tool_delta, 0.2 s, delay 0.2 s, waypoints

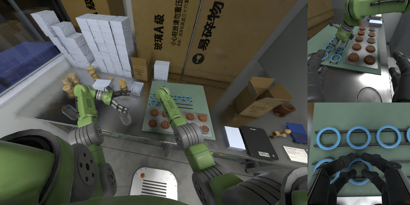R 76 703 568, 7 87 50, 99 0 -13, 10, tips 19 -13 147, 18 13 146, -18 13 146, -18 -12 146. L -176 532 423, 91 40 4, 4 1 -100, 126, tips 19 73 146, 18 -73 147, -18 -73 147, -18 73 147. Base. Camera 1510, 0 79 61, 100 0 0

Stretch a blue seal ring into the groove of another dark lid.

R492500514500500499501t500500500i500500500m500500500r500500500 L500500500500499500500t500500500i500500500m500500500r500500500 B500499500
